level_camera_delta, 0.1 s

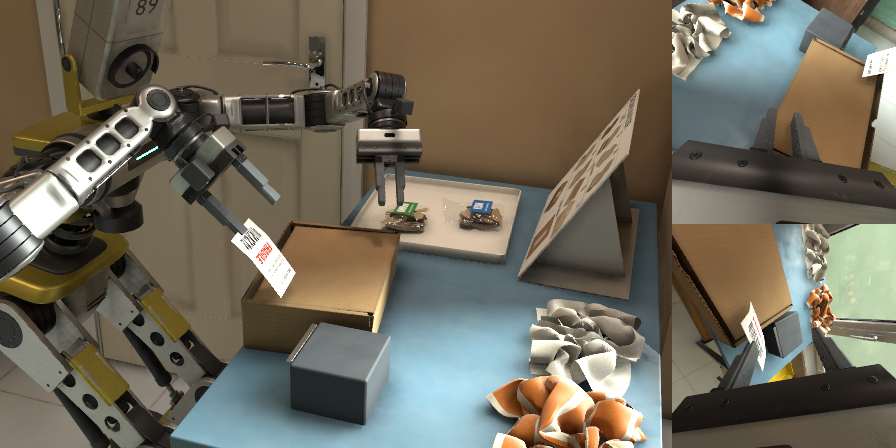R -115 496 1106, 71 67 -22, 64 -75 -19, 70. L 100 550 1294, 3 71 -70, -100 -1 -5, 20. Base. Camera 717, 0 42 91, 100 -1 0

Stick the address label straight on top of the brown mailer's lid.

R503500503500500500460 L500500500500500500500 B500500500
